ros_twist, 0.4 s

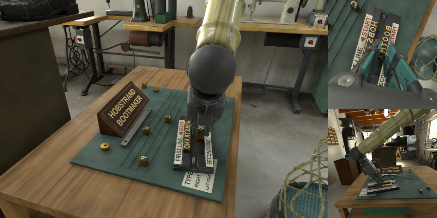R 614 217 90, 7 -50 -86, -99 -12 -1, 17. Base. Camera 585 729 432, 22 -84 -50, -97 -25 0

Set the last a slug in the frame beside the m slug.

twist: {linear: {x: 0.001, y: 0.000, z: -0.016}, angular: {x: 0.00, y: 0.00, z: 0.00}}
gripper: {position: 0.011}
cmd_vel: {linear: {x: 0.000, y: 0.000}, angular: {z: 0.000}}
